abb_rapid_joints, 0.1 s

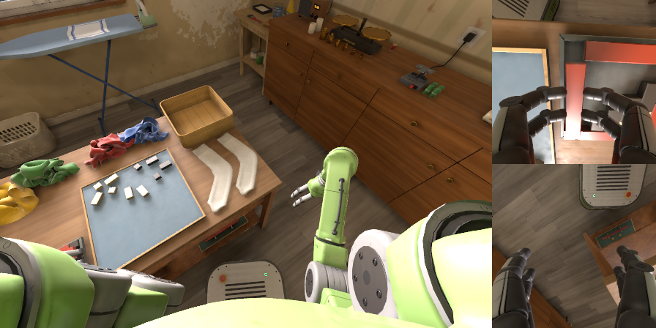R joints 17 -39 64 89 65 -154 -43, 359 -284 71, 0 0 -100, 0 100 0, 126, tips 18 -74 147, 18 74 147, -18 74 147, -18 -74 147. L joints 74 -10 39 86 116 153 -18, 185 562 45, 0 1 -100, -50 87 0, 20, tips 18 19 130, 18 -17 130, -18 -18 130, -18 18 131. Torso joints 688. Base. Camera 101 -4 742, 55 -4 -84, -8 -100 0
T_ROB_R: MoveAbsJ [17.5,-38.6,64.1,89.4,64.9,-153.6,-42.6], vmax, fine, tool0;
T_ROB_R: g_MoveTo 126.1;
T_ROB_R: Set_thumb [18.4,-73.8,146.7];
T_ROB_R: Set_index [18.4,73.6,146.7];
T_ROB_R: Set_middle [-18.4,73.7,146.7];
T_ROB_R: Set_ring [-18.4,-73.7,146.7];
T_ROB_L: MoveAbsJ [74.0,-9.8,38.9,86.0,115.6,153.1,-18.3], vmax, fine, tool0;
T_ROB_L: g_MoveTo 20.4;
T_ROB_L: Set_thumb [18.4,19.0,130.0];
T_ROB_L: Set_index [18.4,-17.4,130.1];
T_ROB_L: Set_middle [-18.4,-17.8,130.2];
T_ROB_L: Set_ring [-18.4,18.4,130.7];
Set_torso [688.4];
Set_base [0.0,0.0,0.0];

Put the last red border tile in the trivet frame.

T_ROB_L: MoveAbsJ [73.9,-8.8,35.9,87.0,117.9,150.4,-16.0], vmax, fine, tool0;
T_ROB_L: g_MoveTo 5.7;
T_ROB_L: Set_thumb [18.4,15.4,128.3];
T_ROB_L: Set_index [18.4,-9.1,126.1];
T_ROB_L: Set_middle [-18.4,-9.5,126.2];
T_ROB_L: Set_ring [-18.4,8.7,125.6];
Set_base [-0.1,0.0,0.0];
